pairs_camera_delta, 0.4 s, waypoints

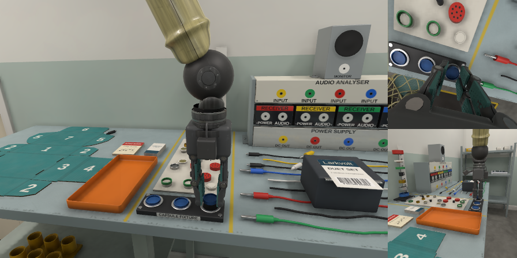R 34 127 467, 4 95 31, 98 2 -18, 29. Base. Camera 316, -3 -95 -31

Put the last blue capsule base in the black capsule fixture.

position x=-1 y=+9 z=-1 rotation rx=-0.2 ry=-0.1 rz=+0.1 grip=-2 | base forward=+0 left=+0 turn_left=+0.0
